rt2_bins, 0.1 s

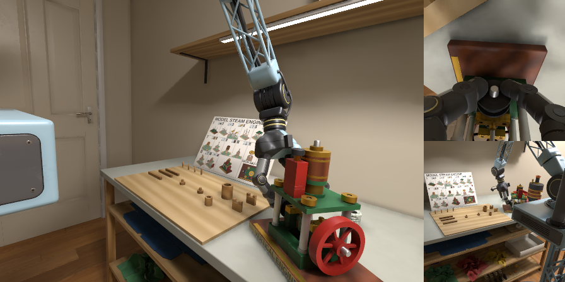R 625 -149 883, -23 -30 -93, 83 -56 -3, 15, tips 0 -20 176, 30 119 161, 0 18 178, -30 119 161. Camera 132 -349 1096, 73 66 -15, 68 -74 5

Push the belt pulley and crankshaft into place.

0 131 132 128 128 128 128 229 128 128 128 128 128 128 128 128 128 128 128 128
